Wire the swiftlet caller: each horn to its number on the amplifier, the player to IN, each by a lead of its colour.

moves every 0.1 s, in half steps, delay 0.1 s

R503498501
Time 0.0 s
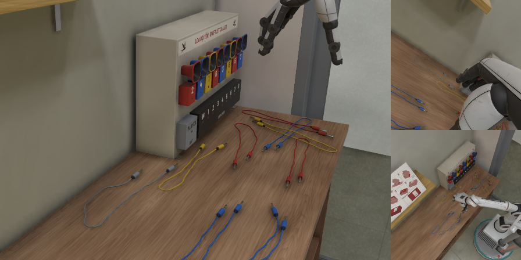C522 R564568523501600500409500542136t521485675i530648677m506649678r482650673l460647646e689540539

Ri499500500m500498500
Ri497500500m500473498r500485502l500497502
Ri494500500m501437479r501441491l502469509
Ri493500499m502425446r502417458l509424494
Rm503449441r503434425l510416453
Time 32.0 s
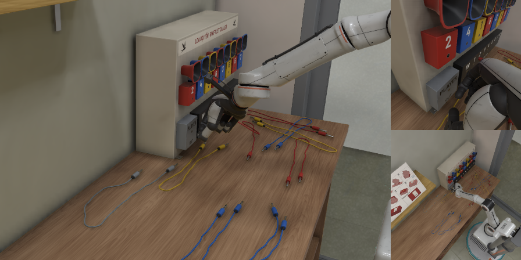C522 R510656601452588502503499600011t524544654i525590657m508562605r486557594l470555584e626549533

R454508409497486499500
R454504409497486499500
R454506409498486501500
R455508411500486500500
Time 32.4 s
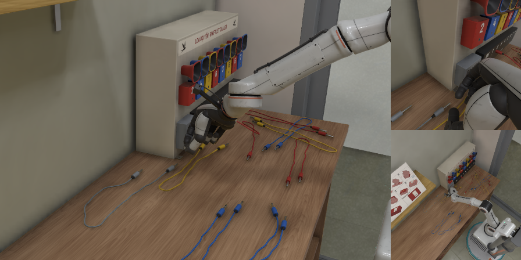C522 R500658581452588497493500600011t524544654i525590657m508562605r486557594l470555584e622550528

R455506411500484500500
R454504409498484501500
R453506411498486501500
R454506413498486501500
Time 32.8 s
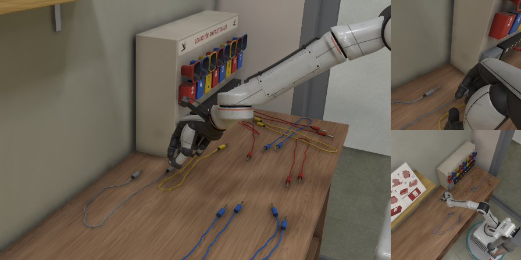C522 R489660560453588492482500598011t524544654i525590657m508562605r486557594l470555584e616553523

R453506411498484501500
R453504411498484501500
R452506412500484500500
R452506412500484500500
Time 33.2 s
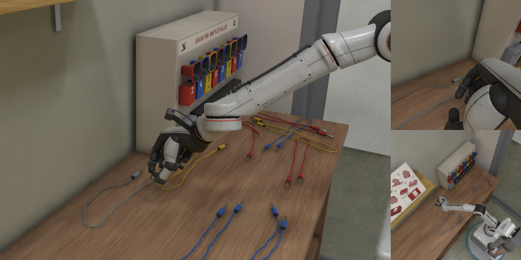C522 R478662540455588487471500596011t524544654i525590657m508562605r486557594l470555584e610557518

R452506414498484501500
R451504415499484503500
R451506415499482503500
R454508422498482501500
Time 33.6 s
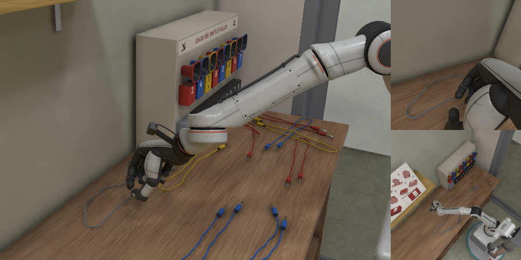C522 R467664520457588482460500592011t524544654i525590657m508562605r486557594l470555584e603563513

R464508438498482501500
R474508459499484503500
R487504482
R498500496
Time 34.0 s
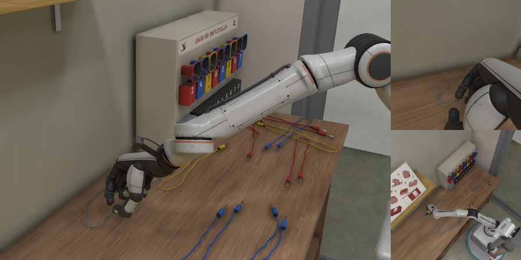C522 R459667508460588477450500586011t524544654i525590657m508562605r486557594l470555584e598568510

hold
R504496503500500500500
hold
hold
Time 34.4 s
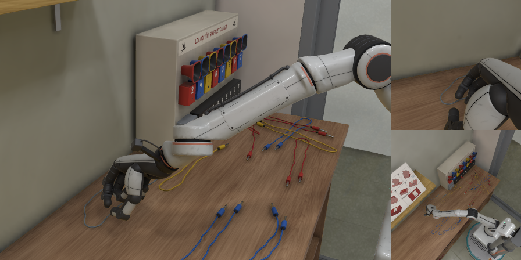C522 R459667507459588476449500586011t524544654i525590657m508562605r486557594l470555584e599568510

hold
hold
hold
R504496503
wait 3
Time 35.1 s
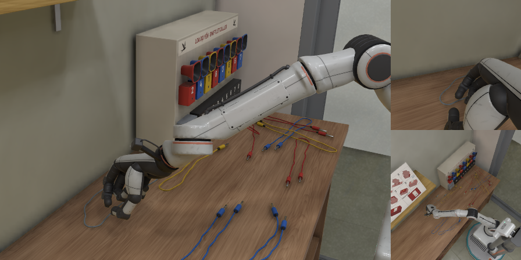C522 R459666508459588476449500586011t524544654i525590657m508562605r486557594l470555584e599567510

R483510501t500504500i500496500
R466524503t501505498i501494498m500500499r500500499l501500499
R458536505t500501500i500498500m500500501r500500501l501500500
R461538503t500502499i500496498m500501500r500500499
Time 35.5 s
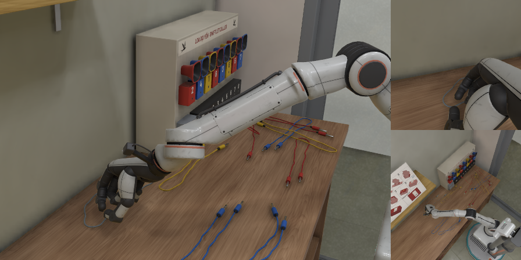C522 R453672508460589476449500586005t525547654i525586656m509561604r486557593l470555584e593574510

R476538500t501509497i502490496m500501497r500501497l500501497
R491534500t500499500i500499500m500501501r500500501l500501500
R498518501t500504499i500495499m500500499r500500499l500500499
Rt499496503i499505503m500500503r500500502l500499502
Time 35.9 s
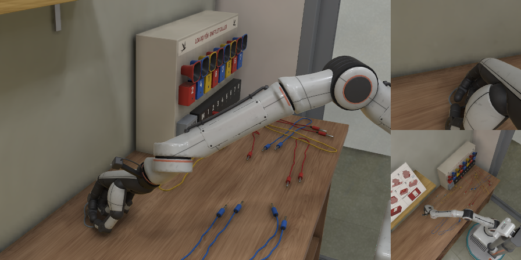C522 R449679508460588476449500586000t525550652i526582655m509562604r486557593l470556583e589580510

Ri499504502r500500501
Rt499495503m500500502
Rt499501502i500498501
Rt499505501i500496501
Ri500495500
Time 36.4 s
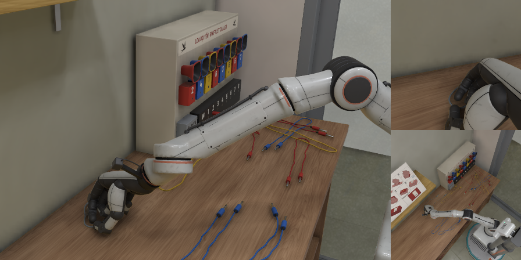C522 R449678508459588476449500586001t525550655i526583657m509562605r486557594l469555585e589580510

Rt500504500i501495500
Rt500503500i501495500
Rt499503500i500495500
Rt499503500i500495499
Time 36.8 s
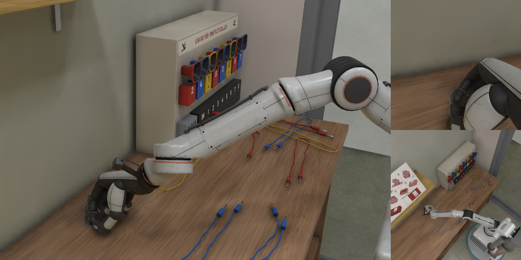C522 R449678508459588476449500586000t525556655i527577657m509561605r486557594l469555585e589580510

Rt499503500i501495499
Rt499504500i501495499
Ri501495499
Rt499501499i500498499
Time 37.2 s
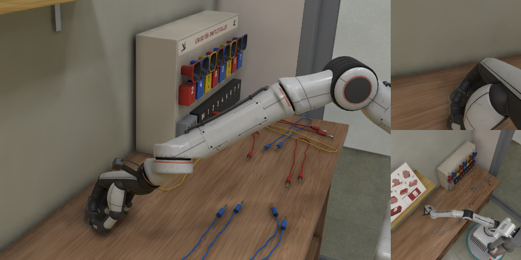C522 R449678508459588476449500586000t525557655i527574658m509562605r486557594l469555585e589580510

Rt500504498i501495497m500500497r500500497l501501497
Rm500499495r500500496l501501496
Rr500500496
R503498501t499505498m500500495r500500496l501501496
R504492498m500500495r500500496
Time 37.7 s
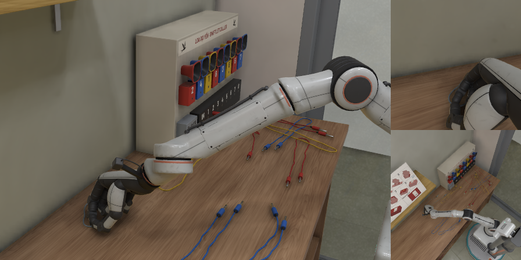C522 R449678508459588476449500586000t526557655i527574657m509561600r486557590l470556581e589580510

R502480490500502500500m500500496r500501496l500501497
R499464480500504500500t499504498m500500496r500501496l500501497
R500448467500506500500t499503499i500496498m500501498
R498436454499508498500r499501499l501500500
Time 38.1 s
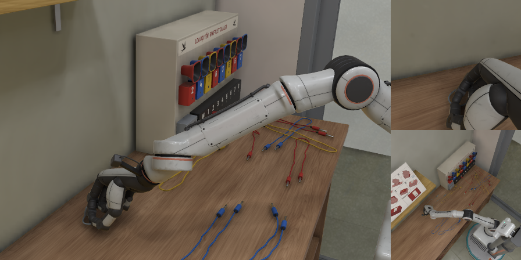C522 R449673505459588477451500587000t525557655i527574658m509561594r486558584l470558576e590578507

R500430445499508498500m500501501r499501501
R503432445500510500500m500501502l500499502
R506432442500510500500t500503498
R507434441500510500500t500504498l501500500
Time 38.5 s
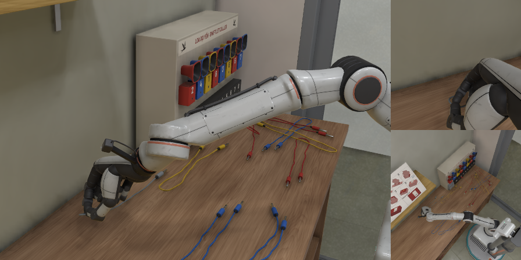C522 R449659494458588480458500591000t525557655i526574658m509562595r486559585l469557577e591578501

R512436441500512500500i501495497m500500499r500501499l501501499
R519436442500514500500m500500498r500501498l501501498
R527440441500514500500m500501497r500501497l500501498
R535446443500516500500
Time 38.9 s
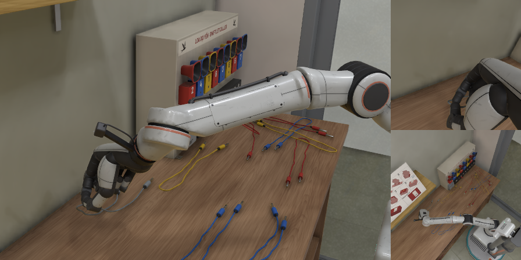C522 R451645481456588484467500594000t525557655i526574658m509563594r486559584l469558576e593579494

R550456447500518500500m500500498l500500499
R564468454499520498500
R575484466499520498500r500501499
R580500477502520499500
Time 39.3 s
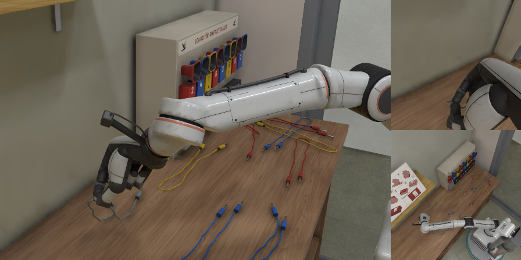C522 R463637470454588490481501598000t525557655i526574658m509563592r486560582l469558575e598575488

R583518489501518497500
R583528498499516498500
R581534508499514498500
R579538511501514497500
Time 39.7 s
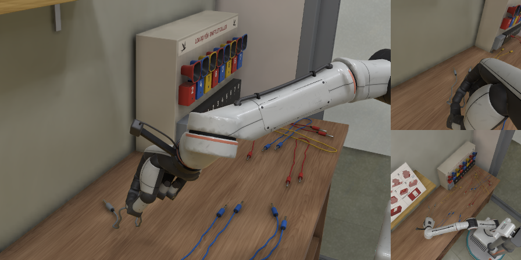C522 R480641468452588496494501600000t525557655i526574658m509563592r486560582l469558574e607566488

R576542515501514497500
R575546517501512497500
R574548520501510497500
R573548523501510497500
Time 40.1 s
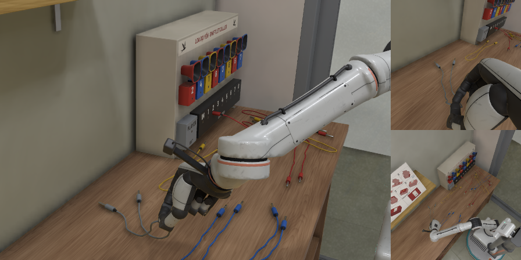C522 R496650471452588501503500600000t525557655i526574658m509563592r486560582l469558574e614560489

R569548525501510497500
R567548524499510498500
R567550524499510498500
R568552525501508497500
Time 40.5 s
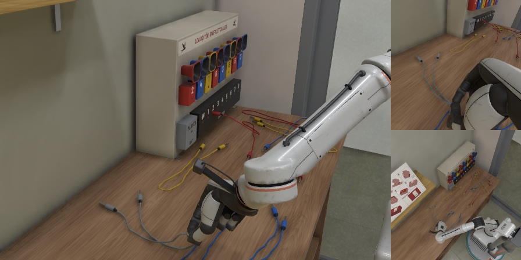C522 R511661476453588504510501600000t525557655i526574658m509563592r486560582l469558574e619557491

R563554525501508497500t500503498i501496497m500500501l501500500
R559552525499508498500i501496498m500500502r500499502l501500501
R548546521499506498500m500500503r500499503l501499502
R535536517501504497500m500500503r500499503l501499502
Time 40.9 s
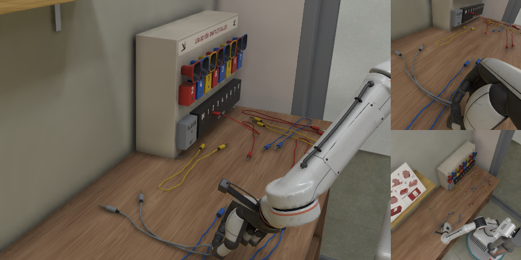C522 R524673482453588507515501599000t525557655i527574658m509563593r486560583l469558575e621555491

R520520508l501499502
Rm500500502
hold
hold
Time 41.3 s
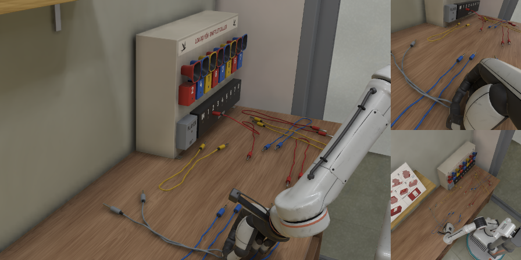C522 R528677483454588508516500599000t526556655i527574657m509563596r486559585l470557577e621555490

Rt499504498i500496498m500500499l500501499
Rt499503498i500498498m499500500l501500500
R503500501t499497499i499505499m499500503r500500503l500499502
Rt499490500i498513500m500498506r500497505l500500504
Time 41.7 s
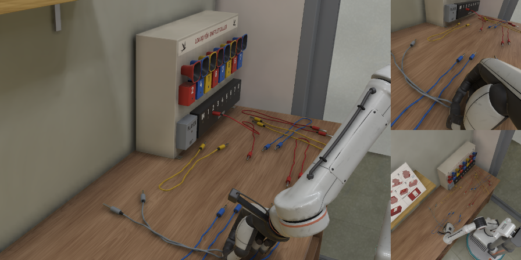C522 R528677483454589508517500599000t525556654i527575656m509563597r486559586l470557578e621556490

Rt499487502i498515501m500498506r500498505l500500505
R502498499t500491500m500499505r500498504
Rr500500503l500500502
R504496500m500501502r500500502l500499502
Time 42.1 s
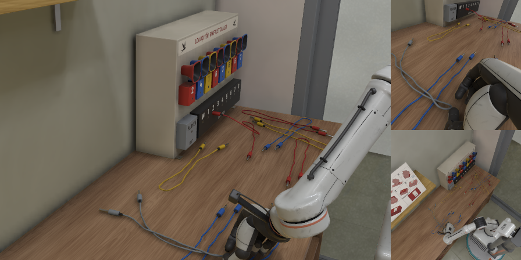C522 R528677483454589508516500599010t525544655i525590657m509561604r486556592l469557583e621556490

R506492499r500501502
R499484503498504501500m500501501l501499501
R484478508498508501500
R457480516500510500500
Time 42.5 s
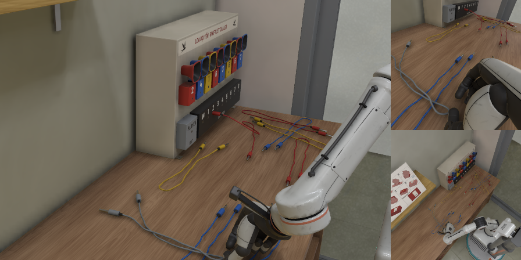C522 R527674484454588508519501598011t525543654i525590657m509562605r486557594l470555585e621555491

R431492528502510499500
R414500539500510500500
R410500543500510500500
R408496544501508502500
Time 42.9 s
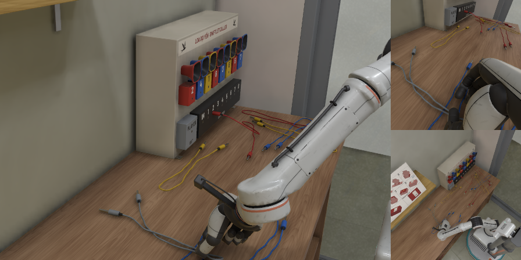C522 R510673491456589513527500596011t525543654i525590657m509562605r486557594l470555585e610563491

R409494546499508503500
R410492548499508503500
R411488547502508504500
R411484547502508504500
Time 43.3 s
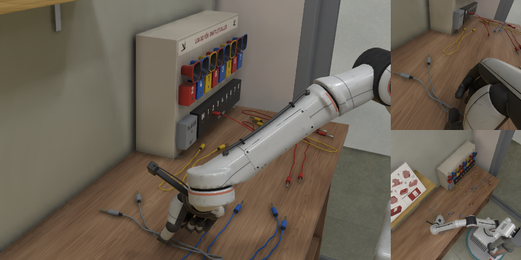C522 R489672501457589516534500594011t525543654i525590657m509562605r486557594l470555585e597574493

R414482548499508503500
R419480550499506503500
R427478546502506504500
R436480542502506504500
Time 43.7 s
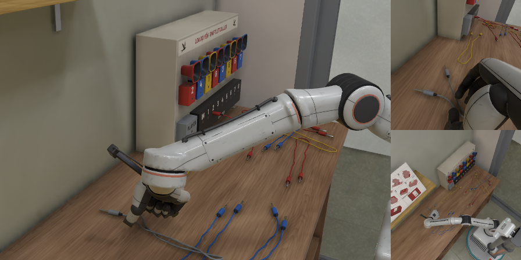C522 R471668512458589518540500592011t525543654i525590657m509562605r486557594l470555585e585590497

R451490537502506504500
R466496532501506502500
R483498519
hold
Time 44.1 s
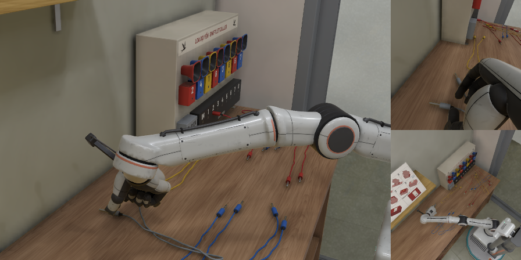C522 R463667518460589520544500590011t525543654i525590657m509562605r486557594l470555585e579605499

hold
hold
hold
R501500502501498502500
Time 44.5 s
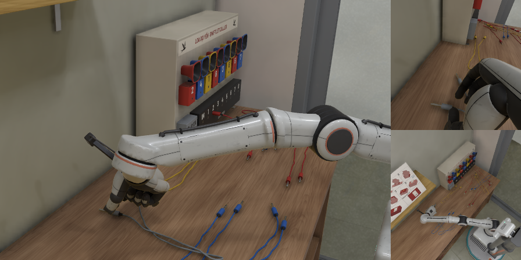C522 R463667518459589520544500590011t525543654i525590657m509562605r486557594l470555585e579604499

R498508510501490502500
R493520519499482503500
R491530522499480503500
R492538521499482503500
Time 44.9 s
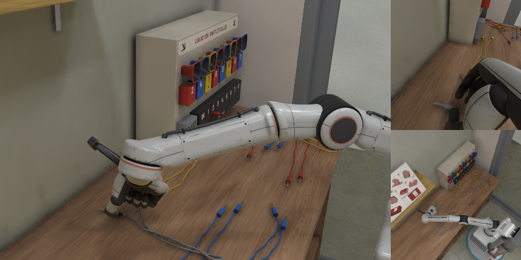C522 R461672521456588516534500594011t525543654i525590657m509562605r486557594l470555585e581597501

R497534512501488502500
R502526504
R502512499
hold
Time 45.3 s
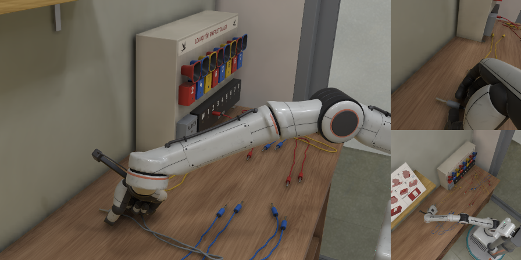C522 R460678522454588514528500596011t525543654i525590656m509562605r486557594l470555585e581596502

R503500501
hold
Rt500503500i500497500
R503498501497500499500t500505500i501495500
R503496501
Ri500495500
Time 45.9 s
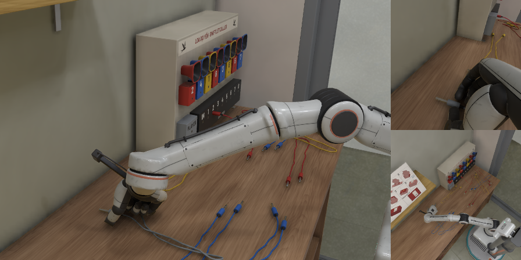C522 R460678522455588513529500596005t525548654i526586656m509562605r486557594l470555585e581596502

Rt500502500i500495500
Ri500495500
Rt500503500i501495500
Rt500504500i501495500
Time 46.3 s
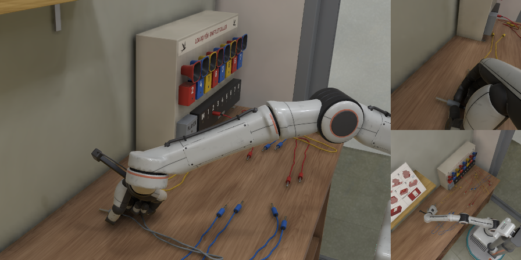C522 R460678522455588513528500596000t525550655i526580657m509562605r486557594l470555585e581596502

Rt500501499i500499499r500500499
Rt500503498i500497497m500500497r500500497l500500498
Rt501506497i501494496m500499495r500500496l501500496
Rt501506497m500500495r500500496l501501496
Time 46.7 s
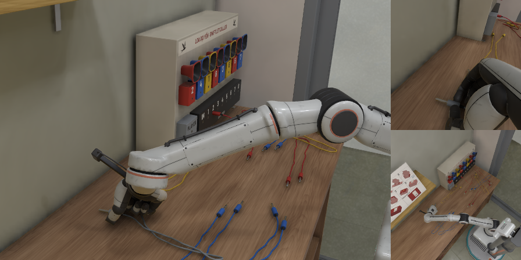C522 R460678522455588513528500596000t524551654i526579656m509562602r486557591l470556582e581596502

Rt501507497i501493497m500500495r500500496l501501496
R503494501t501508497i501492497m500500496r500500496l501501496
R511474499t501509496i501491496m500500496r500501496
R520450499t501510496m500500496r499501496l500501497
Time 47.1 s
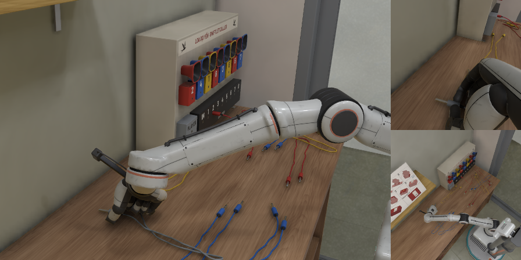C522 R461676522455588513529500596000t525551654i526578656m509562596r487557586l470557577e582594502

R532424502t502511496i502491496m500500496r499501496l500501497
R542412509499502498500m500500496r499501496l500501497
R549404514
R552406520t501510495i501490495m500501497r500502498l500501498
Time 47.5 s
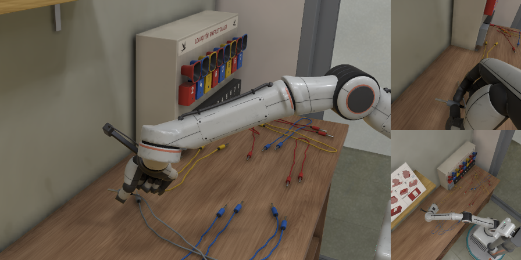C522 R469658524455588513529501596000t525551655i527578657m509562591r486558581l470558574e591578504

R556408524
R558410530499504498500i502490495m500502498r500502498l500501499
R561414535
R560418538
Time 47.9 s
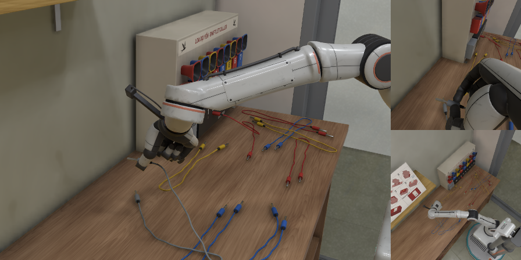C522 R481639530455588513530501595000t525551654i526578657m509564589r486560580l469560572e604563508

R565422542501502497500
R566424546
R567430552502504499500
R567436557
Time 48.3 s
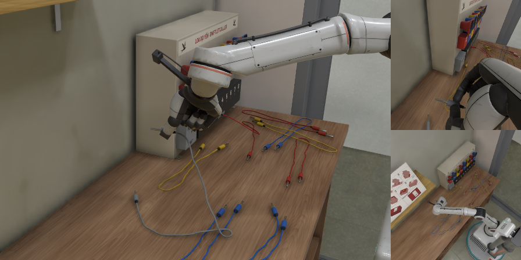C522 R494622540455588514531501595000t525551654i527578657m509564589r486560579l469560572e619552513

R570444562501504502500
R571450570502504504500
R572464576504504503500
R569480580504504503500
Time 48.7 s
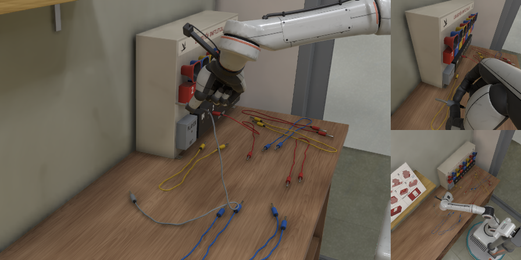C522 R509612554453587515532501595000t525551654i527578657m509564589r486560579l469560572e635544517

R564496587502504499500
R557510588500504496500
R548528588499504494500
R540544585498504492500
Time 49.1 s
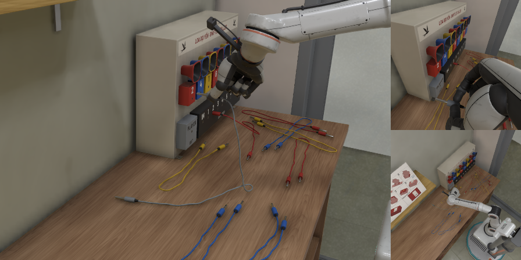C522 R522615573455588516534501594000t525551654i527578657m509564589r486560579l469560572e645542521

R532556582
R524568579
R516576575502504499500
R509580569
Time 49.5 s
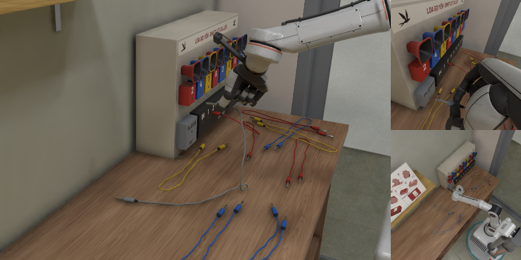C522 R527629591457589515535501594000t525551654i527578657m509564589r486560579l469560572e642543524

R502584564
R495586560
R487588557503504501500
R482582551t502511495r499501500
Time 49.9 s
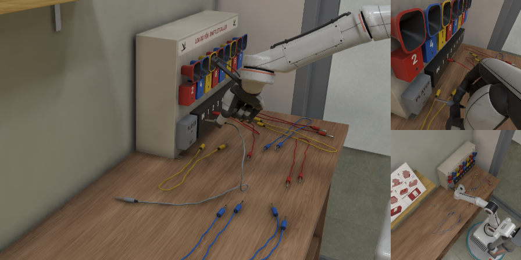C522 R526648604458589516537500593000t525551654i527578657m509564589r486560579l469560572e632546530

R480564541
R479542530
R487522515
hold
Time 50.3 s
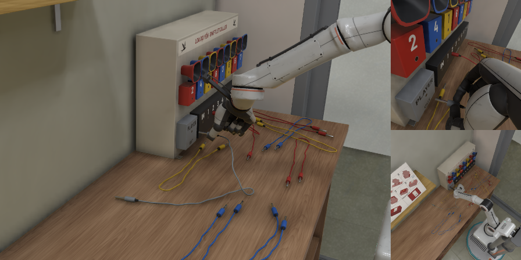C522 R522659611458589517537500593000t525552654i527578657m509564589r485561580l469560572e623551535

hold
hold
hold
R500498500
